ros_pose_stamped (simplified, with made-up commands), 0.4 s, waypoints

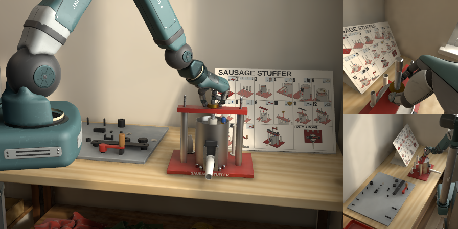R 552 298 1059, 9 55 -83, 99 -15 1, 17, tips 17 24 124, 15 67 125, 6 45 63. Base. Camera 149 -1077 1391, 19 95 -25, 98 -19 1
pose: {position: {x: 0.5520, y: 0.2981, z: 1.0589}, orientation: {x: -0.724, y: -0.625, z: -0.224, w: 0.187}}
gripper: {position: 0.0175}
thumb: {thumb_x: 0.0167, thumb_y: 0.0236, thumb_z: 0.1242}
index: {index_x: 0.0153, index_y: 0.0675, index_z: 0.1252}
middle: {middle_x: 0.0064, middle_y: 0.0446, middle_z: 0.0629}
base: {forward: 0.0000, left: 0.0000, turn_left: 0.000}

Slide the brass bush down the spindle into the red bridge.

pose: {position: {x: 0.5516, y: 0.2981, z: 1.0702}, orientation: {x: -0.726, y: -0.624, z: -0.221, w: 0.186}}
gripper: {position: 0.0026}
thumb: {thumb_x: 0.0165, thumb_y: 0.0419, thumb_z: 0.1199}
index: {index_x: 0.0181, index_y: 0.0502, index_z: 0.1194}
middle: {middle_x: 0.0064, middle_y: 0.0446, middle_z: 0.0628}
